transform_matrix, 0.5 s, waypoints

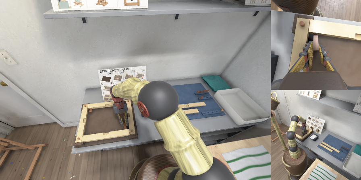R 390 276 859, -36 -13 -93, -33 94 0, 19. Base. Camera 55 195 1615, 66 -1 -75, -1 -100 0
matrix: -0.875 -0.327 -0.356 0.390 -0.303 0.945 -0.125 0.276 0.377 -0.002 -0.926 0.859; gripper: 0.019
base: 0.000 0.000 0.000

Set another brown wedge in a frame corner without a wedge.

matrix: -0.875 -0.327 -0.356 0.378 -0.302 0.945 -0.126 0.271 0.378 -0.002 -0.926 0.858; gripper: 0.000
